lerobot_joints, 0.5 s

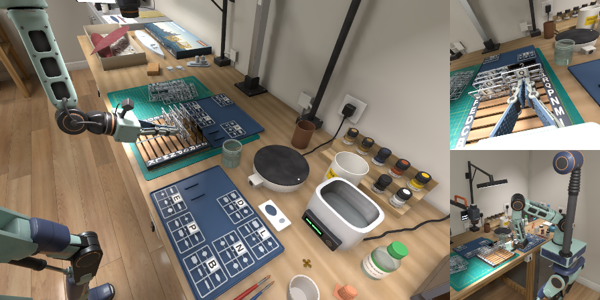R joints -50 59 -14 134 33 -66 18, 513 165 860, 89 0 -45, 1 -100 1, 2. Torso joints 398. Base. Camera 335 -426 1338, 42 60 -68, 85 -52 6
{"j1.pos": -50.1, "j2.pos": 59.4, "j3.pos": -13.7, "j4.pos": 134.0, "j5.pos": 33.4, "j6.pos": -66.0, "j7.pos": 18.4, "grip.pos": 2, "t1.pos": 398.4, "forward.pos": 0.0, "left.pos": 0.0, "turn_left.pos": 0.0}

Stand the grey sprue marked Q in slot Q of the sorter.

{"j1.pos": -49.7, "j2.pos": 61.2, "j3.pos": -13.4, "j4.pos": 132.8, "j5.pos": 33.2, "j6.pos": -66.5, "j7.pos": 18.8, "grip.pos": 0, "t1.pos": 398.4, "forward.pos": 0.0, "left.pos": 0.0, "turn_left.pos": 0.0}
